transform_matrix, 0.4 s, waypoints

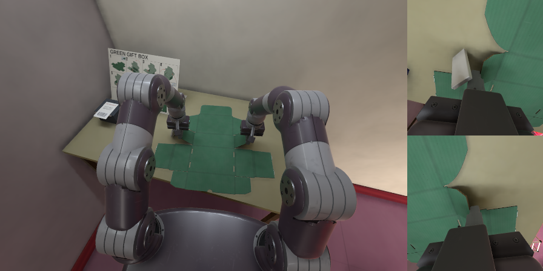R 502 -157 47, 1 -2 -100, 0 -100 2, 0. L 504 171 45, -1 2 -100, 0 -100 -2, 0. Base. Head 6 53. Camera 15 8 707, 60 6 -80, 10 -100 0
right matrix: 1.000 0.000 0.011 0.502 0.000 -1.000 -0.019 -0.157 0.011 0.019 -1.000 0.047; gripper: 0.000
left matrix: 1.000 0.000 -0.007 0.504 0.000 -1.000 0.021 0.171 -0.007 -0.021 -1.000 0.045; gripper: 0.000
base: 0.000 0.000 0.000
head: 0.098 0.921

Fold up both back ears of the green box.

right matrix: 1.000 0.002 0.008 0.506 0.002 -1.000 -0.016 -0.172 0.008 0.016 -1.000 0.036
left matrix: 1.000 -0.001 -0.006 0.519 0.000 -1.000 0.016 0.188 -0.007 -0.016 -1.000 0.040
